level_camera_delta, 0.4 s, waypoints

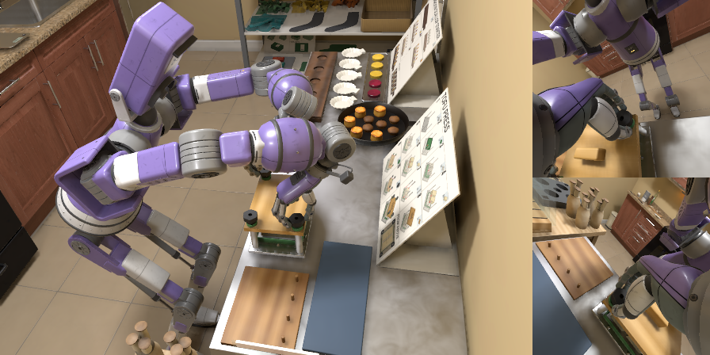R -8 804 775, 0 100 -1, -98 0 -18, 33, tips 13 22 124, 23 69 125, 6 70 125, -10 43 56. L -86 805 973, 0 100 -1, 98 1 18, 33, tips 16 -22 125, 24 -70 125, 5 -70 125, -10 -42 56. Base. Camera 936, -7 65 76, 99 10 0

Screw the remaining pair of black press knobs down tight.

R500501500501410501511t501495500i500507500m500506500r500498507 L500501500501409500511t499506499i500494500m500494500r500502506 B500500500
